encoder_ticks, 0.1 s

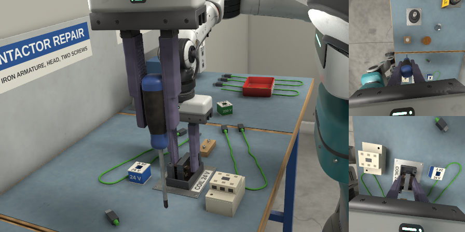R joints 98 6 -105 90 -82 76 2, 418 31 40, 0 0 -100, 99 -17 0, 37. L joints 143 62 -114 108 -60 105 132, 368 318 287, 1 0 -100, 100 -5 1, 29. Torso joints 387. Base. Camera 218 734 478, 27 -88 -40, -96 -26 -7
3159,2118,857,3075,1111,2916,2070,37,3679,2759,751,3279,1362,3248,3548,29,387,0,0,2048

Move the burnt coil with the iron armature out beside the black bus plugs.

3184,2125,880,3081,1135,2942,2067,27,3680,2759,752,3280,1363,3249,3549,0,387,0,0,2048
